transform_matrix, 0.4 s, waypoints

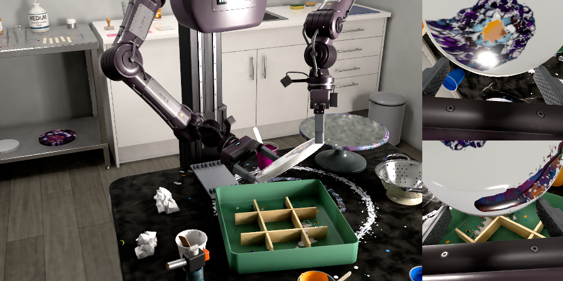R 485 -115 180, 91 33 -26, 33 -94 -7, 110. L 594 -27 299, 28 -17 -94, -70 63 -33, 110. Base. Camera 1480 -822 819, -80 43 -41, 48 87 -2
right matrix: 0.271 0.326 0.906 0.485 0.020 -0.943 0.333 -0.115 0.963 -0.072 -0.261 0.180; gripper: 0.110
left matrix: -0.656 -0.700 0.284 0.594 -0.753 0.635 -0.175 -0.027 -0.058 -0.329 -0.943 0.299; gripper: 0.110
base: 0.000 0.000 0.000

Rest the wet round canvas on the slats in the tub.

right matrix: 0.261 0.355 0.898 0.491 0.006 -0.931 0.366 -0.110 0.965 -0.090 -0.245 0.188
left matrix: -0.669 -0.702 0.244 0.587 -0.742 0.651 -0.162 -0.032 -0.045 -0.290 -0.956 0.294
